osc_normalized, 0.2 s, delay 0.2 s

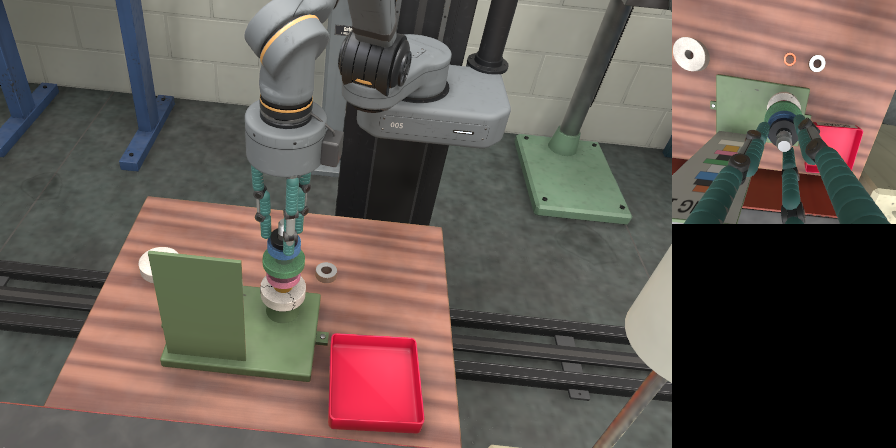R 527 -194 918, 0 0 -100, -78 63 0, 38. Base. Camera 1136 -118 1499, -74 0 -67, -7 99 8

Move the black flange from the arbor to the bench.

[-0.009, -0.004, 0.179, 0.000, 0.000, 0.000, 0.52, 0.000, 0.000, 0.000]
